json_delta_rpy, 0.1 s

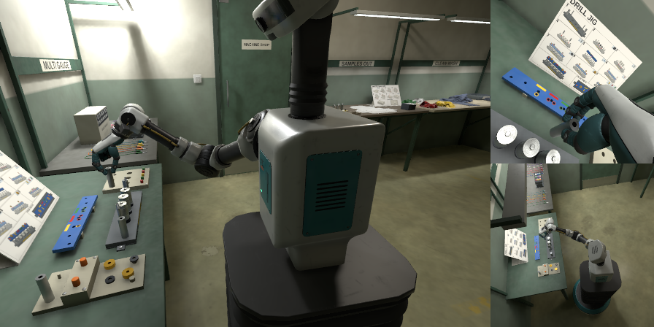R 539 -471 197, 3 1 -100, 99 13 3, 10, tips 15 33 124, 25 56 125, 6 60 125, -10 43 56, -22 42 51. Base. Camera 198 423 555, -16 -91 -38, -98 18 0

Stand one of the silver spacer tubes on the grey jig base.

{"arm": {"position": {"x": -4.6, "y": -21.2, "z": 5.5}, "grip": 0.00}}
